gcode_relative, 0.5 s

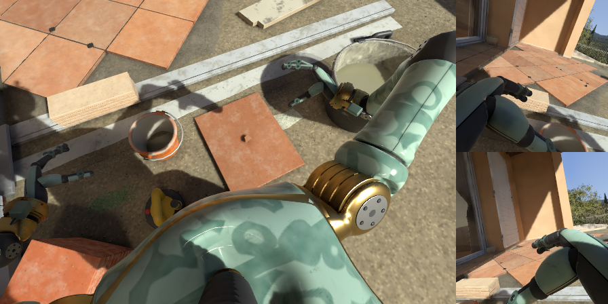R 348 -323 352, 40 84 -37, 88 -24 41, 81, tips 13 -10 103, 18 89 104, 3 90 105. L 396 229 330, 36 -79 -49, -91 -40 -2, 81, tips 13 10 103, 18 -89 104, 3 -89 105. Camera 102 -25 779, 32 -16 -93, -44 -90 0

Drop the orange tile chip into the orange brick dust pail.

T1 G91 G1 X-0.7 Y0.1 Z-35.9
T2 G91 G1 X0.0 Y-0.2 Z-35.4
